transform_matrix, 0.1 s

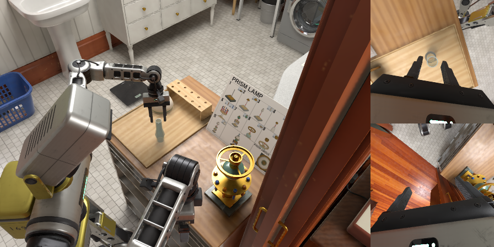R 388 -110 399, 0 0 -100, 0 100 0, 110. L 304 459 149, 2 -31 -95, -100 -6 0, 47. Base. Camera 378 -453 1151, 3 66 -75, 100 -5 0
right matrix: -1.000 0.001 0.000 0.388 0.001 1.000 0.000 -0.110 0.000 0.000 -1.000 0.399; gripper: 0.110
left matrix: 0.061 -0.998 0.019 0.304 -0.949 -0.064 -0.308 0.459 0.309 0.001 -0.951 0.149; gripper: 0.047
base: 0.000 0.000 0.000

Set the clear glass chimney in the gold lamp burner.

right matrix: -1.000 0.001 0.000 0.389 0.001 1.000 0.000 -0.110 0.000 0.000 -1.000 0.399
left matrix: 0.061 -0.998 0.019 0.304 -0.949 -0.064 -0.308 0.458 0.308 0.001 -0.951 0.124
